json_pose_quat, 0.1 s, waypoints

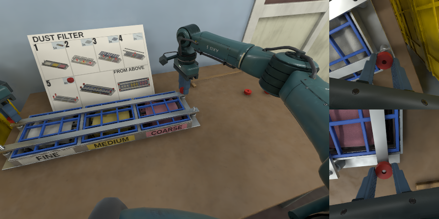R 603 -259 74, 0 -1 -100, 99 10 0, 30. L 617 351 79, -1 0 -100, 62 79 -1, 29. Base. Head -17 43. Camera 109 -25 460, 70 -22 -68, -29 -96 0
{"right": {"position": [0.603, -0.259, 0.074], "rotation": [0.001, 0.670, 0.742, -0.003], "gripper": 0.030}, "left": {"position": [0.617, 0.351, 0.079], "rotation": [0.002, -0.327, -0.945, 0.003], "gripper": 0.029}, "base": [0.000, 0.000, 0.000], "head": [-0.299, 0.749]}

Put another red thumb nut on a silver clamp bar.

{"right": {"position": [0.604, -0.258, 0.073], "rotation": [-0.002, 0.672, 0.740, -0.005], "gripper": 0.015}, "left": {"rotation": [0.002, -0.340, -0.941, 0.003], "gripper": 0.018}, "head": [-0.296, 0.749]}
